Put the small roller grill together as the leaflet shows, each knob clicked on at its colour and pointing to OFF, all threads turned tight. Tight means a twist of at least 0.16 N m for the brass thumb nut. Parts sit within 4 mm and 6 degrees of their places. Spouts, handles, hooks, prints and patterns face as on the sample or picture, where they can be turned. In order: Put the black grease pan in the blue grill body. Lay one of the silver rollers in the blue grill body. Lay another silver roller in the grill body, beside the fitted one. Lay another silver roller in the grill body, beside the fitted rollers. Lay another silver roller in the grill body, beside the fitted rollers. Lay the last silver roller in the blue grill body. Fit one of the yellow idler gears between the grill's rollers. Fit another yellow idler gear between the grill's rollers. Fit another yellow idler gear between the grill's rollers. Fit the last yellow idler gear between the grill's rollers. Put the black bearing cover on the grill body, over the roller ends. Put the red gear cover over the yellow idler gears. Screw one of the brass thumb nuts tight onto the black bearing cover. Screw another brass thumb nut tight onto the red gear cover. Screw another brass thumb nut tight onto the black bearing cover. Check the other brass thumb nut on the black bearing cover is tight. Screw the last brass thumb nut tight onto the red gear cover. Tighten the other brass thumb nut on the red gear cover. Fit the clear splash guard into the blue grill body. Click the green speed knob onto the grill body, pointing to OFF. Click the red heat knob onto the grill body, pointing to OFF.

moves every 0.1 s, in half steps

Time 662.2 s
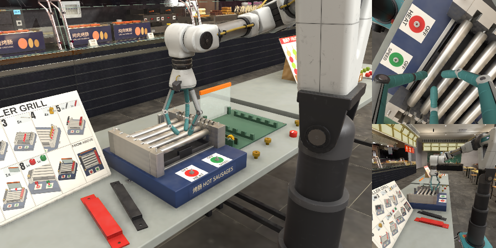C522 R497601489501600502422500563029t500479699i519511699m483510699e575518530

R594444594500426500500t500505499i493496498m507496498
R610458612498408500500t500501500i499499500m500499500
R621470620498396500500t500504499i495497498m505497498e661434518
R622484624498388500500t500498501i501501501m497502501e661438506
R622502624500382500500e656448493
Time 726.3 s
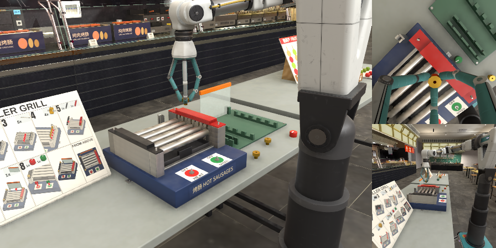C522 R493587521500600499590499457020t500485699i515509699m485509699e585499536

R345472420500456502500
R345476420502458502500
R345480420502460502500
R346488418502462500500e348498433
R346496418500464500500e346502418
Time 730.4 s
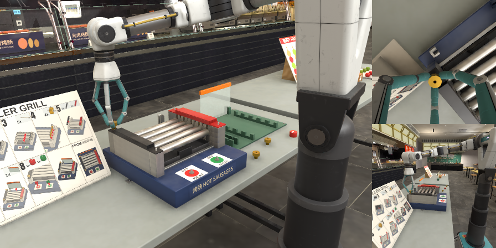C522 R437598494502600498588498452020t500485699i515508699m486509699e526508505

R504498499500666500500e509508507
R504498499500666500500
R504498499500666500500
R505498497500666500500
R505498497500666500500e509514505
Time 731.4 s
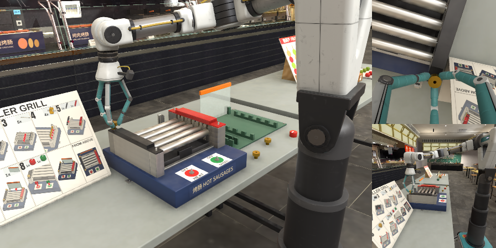C522 R438598494498600500409498459020t500485699i515509699m486509699e530514507

R501498494500666500500
R501498494500666500500
R501498494500666500500e496524485
R499498494500666502500
R499498494500666500500
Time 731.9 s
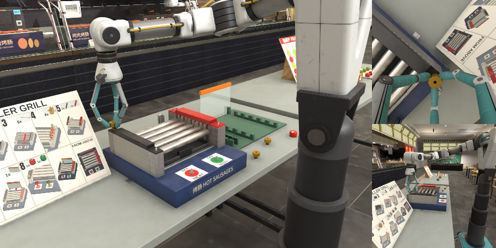C522 R438598493499600502422498563020t500485699i515509699m486509699e530518505

R499498494500668500500e493522481
R499498496500668500500
R499498496500666500500
R498498498502666500500t500510497i482493494m516489493e491524477
R498498498500666500500
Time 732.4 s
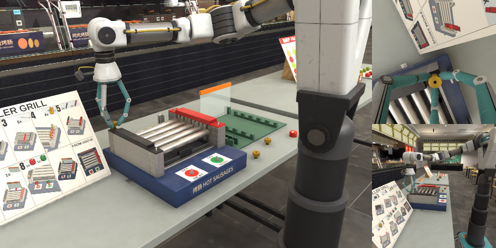C522 R438598493501600501522498598020t500486699i515509699m486509699e529523501

R498498498500658500500
R500498498500618500500
hold
R501498496
Re496494499
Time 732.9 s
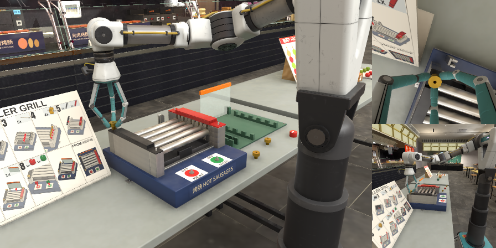C522 R437598493502600500581498558020t500485699i515509699m486509699e528527498

hold
hold
hold
R501498496500498500500t500508497i486495495m513492495
R501498496500494500500t500503500i495498499m505497499
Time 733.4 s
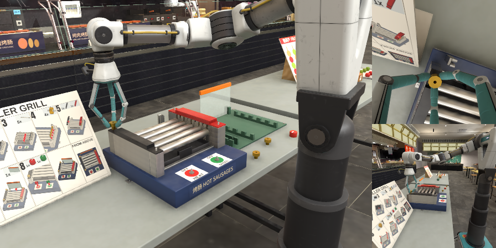C522 R437598493502600500582498557020t500485699i515510699m486509699e528526499

R501498496500486500500t500499500i501500500m499500500
R503498496500472500500t500499500i501500500m499501500
R503498496502434500500t500498500i501501500m498501500
R503498496502392500500t500498500i502501500m498501500
R500496498500360500500t500497500i503501500m497502500e504474517
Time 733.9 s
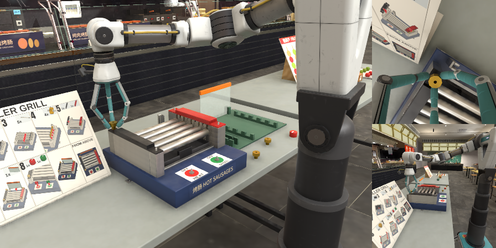C522 R438598493502600501562498579025t500483699i517511699m483510699e528525499

R500496498500344500500t500496500m499501500
R502496498500336500500i501500500m499500500
R502496498500334500500t500498500e503472519
R502496498500334500500t500499500m499500500
R502496498498334500500t500499500
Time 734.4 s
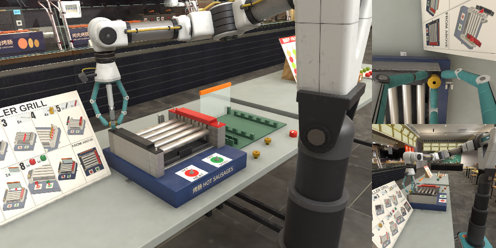C522 R437598493500600502461498592031t500478699i519512699m481511699e529520503

R502496498498334500500e500472514
R502498498500332500500
R502496498500332500500
R500496498500332500500
R500498498500334498500e494474503
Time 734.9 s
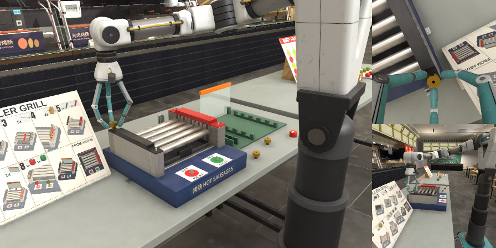C522 R438598493499600500400499505032t500478699i519512699m481511699e530515506

R500496498500334500500
R500496498500334500500
R503496496500332500500
R500496498502332500500
R501498496502332500500e490482497
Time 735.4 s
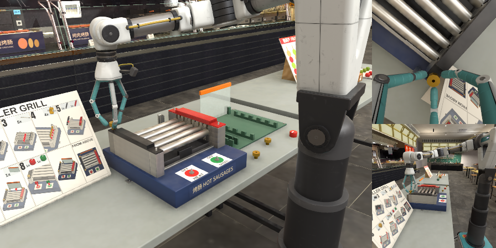C522 R438598493499600499451499413032t500478699i519512699m481511699e529512507

R501498496502334500500
R502498498502334500500
R500496498502334500500
R502496498502332500500e494484499
R501496496502332500500
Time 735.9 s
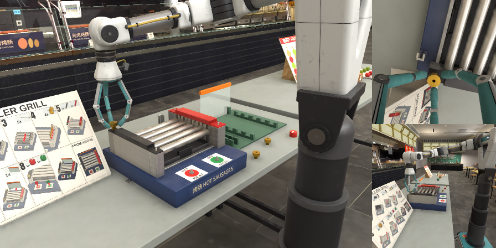C522 R438598493500600499557500418032t500478699i519512699m481511699e528509506

R501496496502332500500
R503498496500332500500
R502496498500342500500e496490499
R502496498500382500500
R500496498
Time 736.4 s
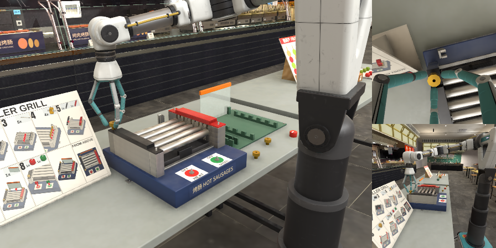C522 R438597493500600500600500509032t500478699i519512699m481511699e527506507

hold
hold
hold
hold
R501498496500502500500t500503500i498499500m502499500
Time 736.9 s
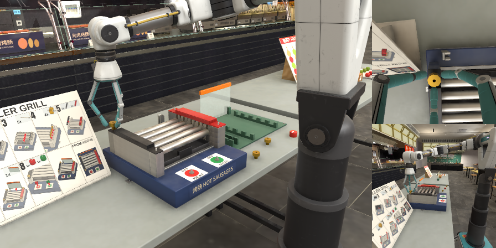C522 R438597493500600500597500522032t500478699i519512699m481511699e527506507

R500498498500506500500t500505500i494496500m504498500
R500498498500518500500i497497500
R502498498500534500500t500505500i496497500m503498500
R503498496500574500500t500505500i501500500m504497500
R503498496500614500500t500501500i498499500m501499500e500506500
